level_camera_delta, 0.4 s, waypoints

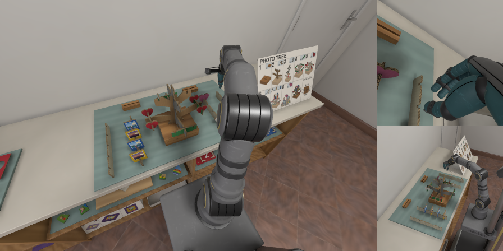R 158 405 594, 7 100 -1, 13 0 99, 16, tips 12 25 105, 18 54 105, 3 54 105. Base. Head -23 51. Camera 577, 0 78 63, 100 0 0

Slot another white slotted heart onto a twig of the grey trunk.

R567579483503438488501t500500500i500500500m500500500 B500500500 E501500
